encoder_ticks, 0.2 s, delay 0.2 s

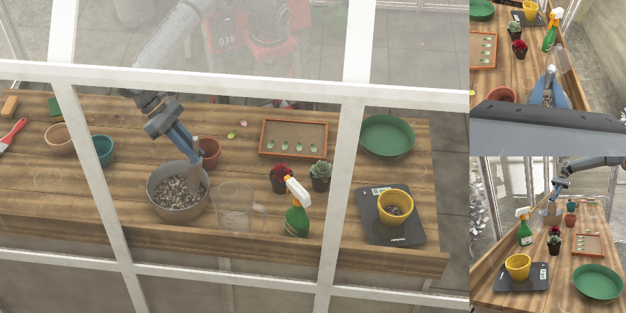R joints 56 42 59 48 82 70, 642 -493 201, 60 41 -68, 67 -73 15, 17. Torso joints 567. Camera 1729 -769 1522, -60 22 -77, 38 92 -4
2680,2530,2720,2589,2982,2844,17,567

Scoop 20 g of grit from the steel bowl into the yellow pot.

2692,2568,2686,2623,3007,2870,0,567
